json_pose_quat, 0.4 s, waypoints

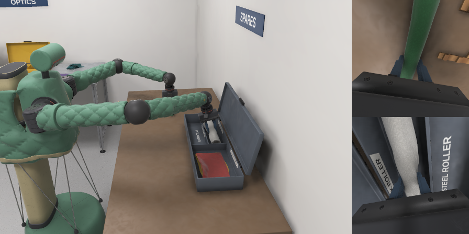R 997 -61 845, 24 1 -97, -97 -1 -24, 34. L 765 396 818, 0 0 -100, 100 -1 0, 34. Base. Camera 703 -1689 1686, 4 91 -42, 100 -6 -2
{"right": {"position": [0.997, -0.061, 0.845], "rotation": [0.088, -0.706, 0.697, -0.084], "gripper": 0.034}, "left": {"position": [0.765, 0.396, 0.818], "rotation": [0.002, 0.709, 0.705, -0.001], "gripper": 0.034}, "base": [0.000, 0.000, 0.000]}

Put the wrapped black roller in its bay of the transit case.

{"right": {"position": [0.997, -0.060, 0.828], "rotation": [0.043, -0.710, 0.702, -0.039], "gripper": 0.024}, "left": {"position": [0.764, 0.396, 0.818], "rotation": [0.002, 0.706, 0.708, -0.002], "gripper": 0.025}}
